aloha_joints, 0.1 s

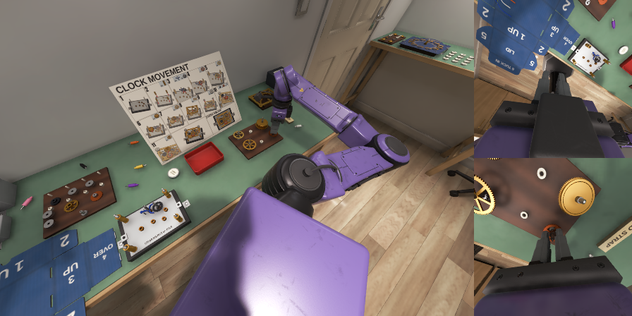R joints 104 134 88 122 40 128 -77, 209 -574 53, 0 0 -100, 32 -95 0, 14. L joints 157 36 58 99 2 -121 92, 406 156 316, 0 1 -100, 0 -100 -1, 18. Torso joints 672. Base. Head -59 54. Camera 88 -63 528, 30 -50 -81, -86 -52 0
[2.735, 0.633, 1.008, 1.729, 0.037, -2.107, 1.603, 0.19, 1.816, 2.340, 1.542, 2.131, 0.704, 2.234, -1.336, 0.15, 0.672, 0.000, 0.000, 0.000, -1.028, 0.941]

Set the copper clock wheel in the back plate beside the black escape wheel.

[2.735, 0.633, 1.008, 1.729, 0.037, -2.107, 1.603, 0.19, 1.816, 2.340, 1.540, 2.131, 0.704, 2.233, -1.335, 0.15, 0.672, 0.000, 0.000, 0.001, -1.027, 0.941]
